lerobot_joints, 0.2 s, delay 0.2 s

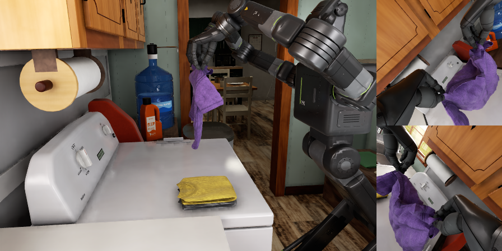R joints 119 46 -81 99 89 -74 33, 500 -148 1294, 18 9 -98, 89 42 20, 0, tips 16 39 124, 22 53 126, 3 49 124, -12 47 121, -27 49 110. L joints 120 34 -82 97 85 -73 44, 499 57 1294, 19 -9 -98, -89 41 -21, 0, tips 14 -41 125, 21 -52 126, 2 -49 126, -12 -47 122, -28 -49 109. Torso joints 330. Base. Camera 593 1048 1353, -4 -96 -26, -100 5 -2
{"right_j1.pos": 119.5, "right_j2.pos": 46.3, "right_j3.pos": -81.0, "right_j4.pos": 98.8, "right_j5.pos": 89.5, "right_j6.pos": -73.6, "right_j7.pos": 32.6, "right_grip.pos": 0, "right_thumb_x.pos": 16.0, "right_thumb_y.pos": 39.3, "right_thumb_z.pos": 124.3, "right_index_x.pos": 22.4, "right_index_y.pos": 52.6, "right_index_z.pos": 126.4, "right_middle_x.pos": 3.1, "right_middle_y.pos": 49.4, "right_middle_z.pos": 124.5, "right_ring_x.pos": -12.3, "right_ring_y.pos": 46.8, "right_ring_z.pos": 121.3, "right_little_x.pos": -27.3, "right_little_y.pos": 48.6, "right_little_z.pos": 109.5, "left_j1.pos": 120.4, "left_j2.pos": 34.1, "left_j3.pos": -82.2, "left_j4.pos": 97.2, "left_j5.pos": 84.8, "left_j6.pos": -73.3, "left_j7.pos": 43.9, "left_grip.pos": 0, "left_thumb_x.pos": 14.4, "left_thumb_y.pos": -41.2, "left_thumb_z.pos": 124.7, "left_index_x.pos": 21.4, "left_index_y.pos": -51.8, "left_index_z.pos": 126.0, "left_middle_x.pos": 1.8, "left_middle_y.pos": -48.6, "left_middle_z.pos": 125.6, "left_ring_x.pos": -12.4, "left_ring_y.pos": -47.1, "left_ring_z.pos": 121.9, "left_little_x.pos": -27.7, "left_little_y.pos": -49.1, "left_little_z.pos": 109.4, "t1.pos": 330.3, "forward.pos": 0.0, "left.pos": 0.0, "turn_left.pos": 0.0}

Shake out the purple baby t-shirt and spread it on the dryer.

{"right_j1.pos": 119.7, "right_j2.pos": 45.6, "right_j3.pos": -81.5, "right_j4.pos": 98.0, "right_j5.pos": 89.7, "right_j6.pos": -75.1, "right_j7.pos": 33.4, "right_grip.pos": 0, "right_thumb_x.pos": 20.3, "right_thumb_y.pos": 74.7, "right_thumb_z.pos": 105.3, "right_index_x.pos": 18.6, "right_index_y.pos": 30.3, "right_index_z.pos": 115.9, "right_middle_x.pos": 4.7, "right_middle_y.pos": 40.8, "right_middle_z.pos": 119.6, "right_ring_x.pos": -12.3, "right_ring_y.pos": 46.7, "right_ring_z.pos": 121.2, "right_little_x.pos": -27.2, "right_little_y.pos": 48.6, "right_little_z.pos": 109.5, "left_j1.pos": 121.6, "left_j2.pos": 32.7, "left_j3.pos": -82.6, "left_j4.pos": 94.6, "left_j5.pos": 86.5, "left_j6.pos": -75.3, "left_j7.pos": 43.4, "left_grip.pos": 0, "left_thumb_x.pos": 19.7, "left_thumb_y.pos": -78.3, "left_thumb_z.pos": 104.5, "left_index_x.pos": 18.8, "left_index_y.pos": -29.2, "left_index_z.pos": 114.9, "left_middle_x.pos": 5.0, "left_middle_y.pos": -37.8, "left_middle_z.pos": 119.4, "left_ring_x.pos": -12.4, "left_ring_y.pos": -47.2, "left_ring_z.pos": 122.0, "left_little_x.pos": -27.7, "left_little_y.pos": -49.0, "left_little_z.pos": 109.4, "t1.pos": 331.0, "forward.pos": 0.0, "left.pos": 0.0, "turn_left.pos": 0.0}
